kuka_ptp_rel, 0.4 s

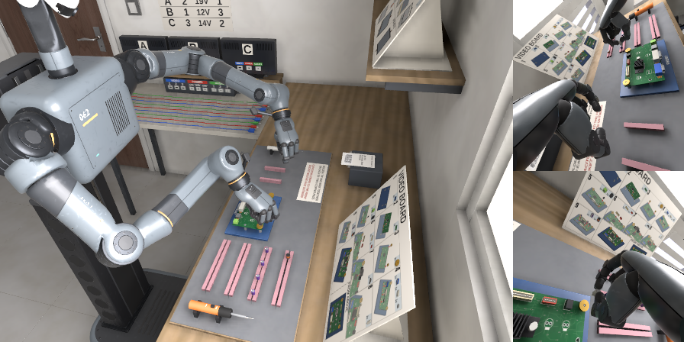R joints 38 16 -65 96 3 -96 92, 529 32 882, 0 0 -100, 94 -35 0, 0, tips 17 35 107, 25 54 109, 6 45 63, -13 42 57. L joints 20 75 -31 105 95 -51 -37, 537 312 913, 0 0 -100, -55 83 0, 16, tips 17 -23 108, 26 -69 109, 6 -44 75, -13 -40 66. Torso joints 712. Base. Camera 752 -691 1653, -24 75 -61, 96 26 -6

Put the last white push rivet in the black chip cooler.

R: PTP_REL {A1 3.06, A2 -13.31, A3 -4.68, A4 -9.88, A5 -1.44, A6 -4.04, A7 6.07}
R: GRIP(0.1)
L: PTP_REL {A1 0.02, A2 -0.04, A3 -0.05, A4 -0.01, A5 -0.06, A6 0.01, A7 0.03}
L: GRIP(16.0)
